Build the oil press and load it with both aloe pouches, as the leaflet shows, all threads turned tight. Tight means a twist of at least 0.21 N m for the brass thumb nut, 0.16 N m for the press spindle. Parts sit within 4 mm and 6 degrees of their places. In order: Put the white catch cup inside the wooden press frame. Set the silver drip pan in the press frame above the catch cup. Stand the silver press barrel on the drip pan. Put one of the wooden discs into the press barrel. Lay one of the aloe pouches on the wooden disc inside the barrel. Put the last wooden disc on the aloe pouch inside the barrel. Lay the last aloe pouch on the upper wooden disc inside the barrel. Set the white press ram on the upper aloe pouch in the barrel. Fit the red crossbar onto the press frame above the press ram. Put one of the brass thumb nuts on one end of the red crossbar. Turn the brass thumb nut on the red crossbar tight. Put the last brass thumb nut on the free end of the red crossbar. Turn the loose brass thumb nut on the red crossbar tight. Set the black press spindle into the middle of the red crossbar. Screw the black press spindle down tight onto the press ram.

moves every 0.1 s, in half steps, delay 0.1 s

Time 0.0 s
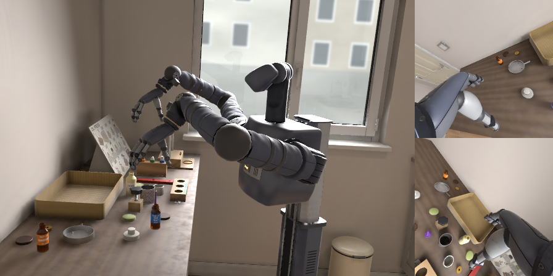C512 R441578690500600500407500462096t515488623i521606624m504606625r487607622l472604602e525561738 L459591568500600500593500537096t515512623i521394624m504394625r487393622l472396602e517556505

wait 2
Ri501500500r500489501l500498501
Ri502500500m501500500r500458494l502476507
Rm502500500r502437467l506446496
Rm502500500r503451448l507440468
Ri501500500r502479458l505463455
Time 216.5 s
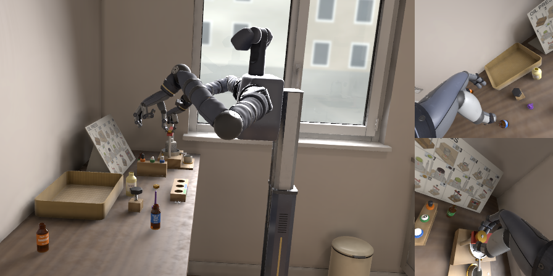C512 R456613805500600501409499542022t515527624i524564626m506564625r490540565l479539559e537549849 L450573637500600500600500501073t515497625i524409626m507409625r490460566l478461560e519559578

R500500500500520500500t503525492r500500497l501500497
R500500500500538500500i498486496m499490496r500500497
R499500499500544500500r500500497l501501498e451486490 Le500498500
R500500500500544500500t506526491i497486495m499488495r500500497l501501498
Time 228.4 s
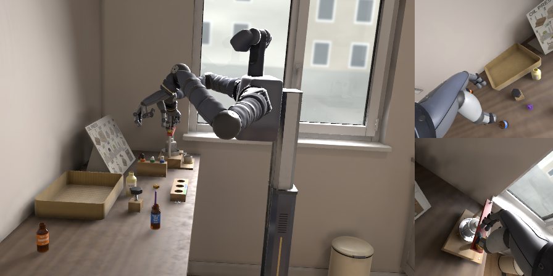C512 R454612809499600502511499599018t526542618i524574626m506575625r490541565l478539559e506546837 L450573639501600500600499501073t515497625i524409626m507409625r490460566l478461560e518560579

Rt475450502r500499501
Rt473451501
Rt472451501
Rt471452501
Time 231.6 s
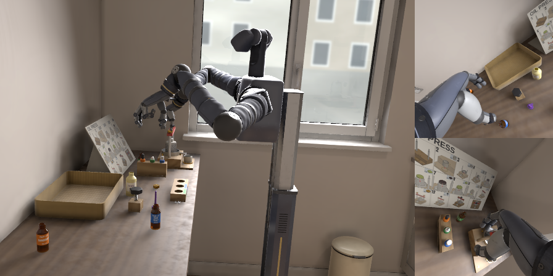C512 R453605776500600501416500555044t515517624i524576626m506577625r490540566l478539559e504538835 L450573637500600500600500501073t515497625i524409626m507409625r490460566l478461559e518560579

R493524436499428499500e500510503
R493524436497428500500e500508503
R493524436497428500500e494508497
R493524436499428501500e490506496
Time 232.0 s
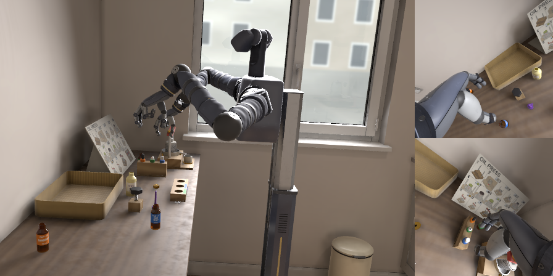C512 R452611762501600501400501502044t515517624i524576626m506577625r490540566l478539559e503539834 L450573637500600500600500501073t515497625i524409626m507409625r490460566l478461560e518560579

R493524436499428501500e483502489
R493526436497428500500e476498481
R493524436497428500500e469492474
R492524438499428499500e461496466
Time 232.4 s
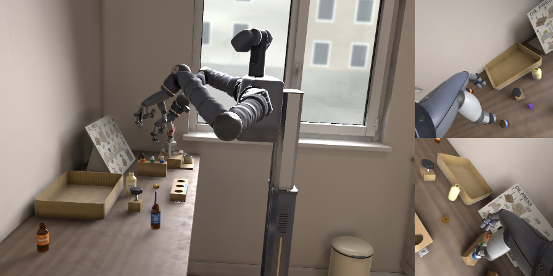C512 R451616748500600501414501449044t515517624i524576626m506577625r490540566l478539559e497538830 L450573637500600500600500501073t515497625i524409626m507409625r490460566l478461560e518560579

R492524438499430499500e456498462
R492524438497432500500e452490452 L500500500
R492522443499436501500e454498450
R490518448499440501500e461532460
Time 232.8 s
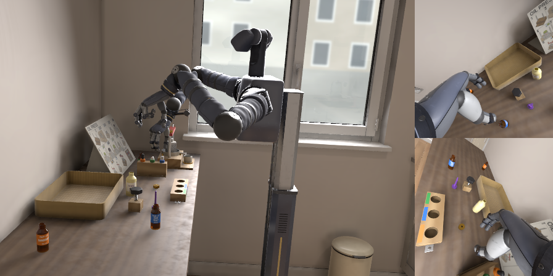C512 R449622734500600501451501413044t515517624i524576626m506577625r490540566l478539559e487537820 L450573637500600500600500501073t515497625i524409626m507409625r490460566l478461560e518560579

R493530448500440500500e466576471
R495550446500438500500
R496572453497444500500
R499586467497464500500
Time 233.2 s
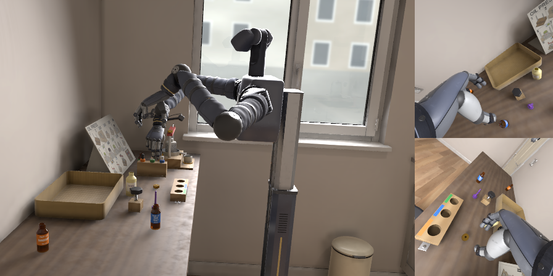C512 R448630722501600501494501400044t515517624i524576626m506577625r490540566l478539559e479555810 L450573637500600500600500501073t515497625i524409626m507409625r490460566l478461559e518560578

R500584483499482501500
R501562496
R500536503e499516493
R500514503
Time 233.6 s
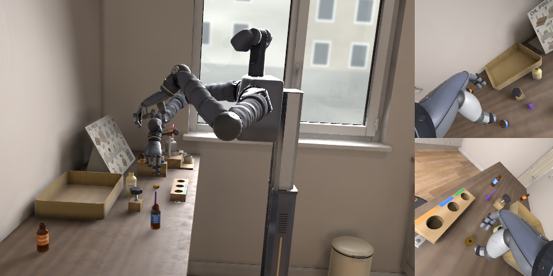C512 R448646719501600500507500400044t515517624i524576626m506577625r490540566l478539559e478565806 L450573637500600500600500501073t515497625i524409626m507409625r490460566l478461560e518560579

hold
hold
hold
R501510501500508500500 Le507488499
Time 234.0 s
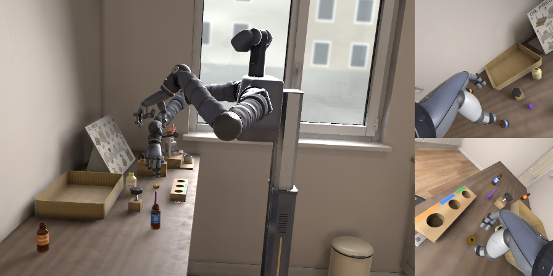C512 R448647719500600500507500400044t515517624i524576626m506577625r490540566l478539559e478565806 L450573637500600500600500501073t515497625i524409626m507409625r490460566l478461560e518560579

R501520501500516500500
R501532501500522500500
R501540501501524501500
R499540499501516501500
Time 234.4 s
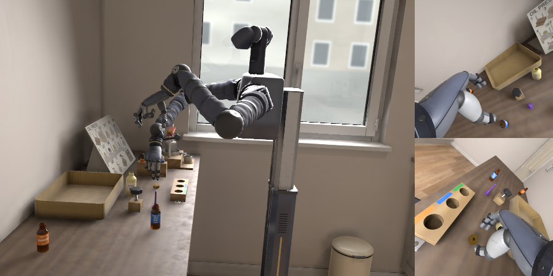C512 R448653720500600500494500400044t515517624i524576626m506577625r490540566l478539559e477565805 L451573637500600500600500501073t515497625i524409626m507409625r490460566l478461560e519558578

R499540499500508500500t500504500i500495500m500496500
R500536500t500512500i500487500m500488500
R501528501m500488500
R501516501t500506500m500495500
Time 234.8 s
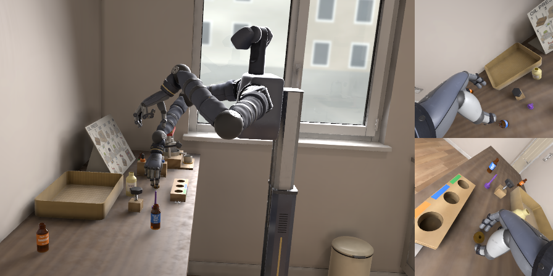C512 R448661719500600501488501401028t515525624i524567626m506569625r490540566l478539559e478570803 L450573637500600500600500501073t515497625i524409626m507409625r490460566l478461559e519558578

Rt500499500
R500502500t501506498i499495498m500498499r500500499
Rt502513496i499492497m500494497r500500497l501500497
Rt502518495i498491497m500493497
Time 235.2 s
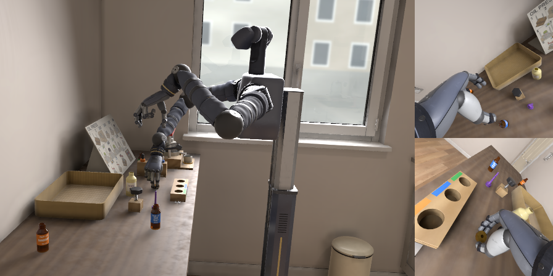C512 R448662720500600501488501401023t515526624i524564626m506565625r490540565l478539559e478570803 L450573637500600500600500501073t515497625i524409626m507409625r490460566l478461560e519558578

Rr500500497
Ri498490498r500500497l501501497
Rt502513497i499491498m500496499
Rt502510497i499492498m500497499r500500497l500500498
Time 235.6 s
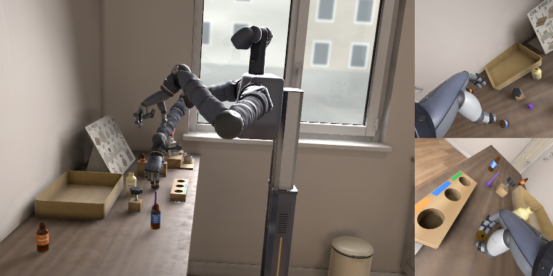C512 R448662720500600501488501401022t514528624i524564626m506564624r491540561l479539555e478570803 L450573637500600500600500501073t515497625i524409626m507409625r490460566l478461560e519558578

Rr500500497l500500498
R500496500l500500498
R500482500t502511498r499501498l500501498
R500460503e494470508
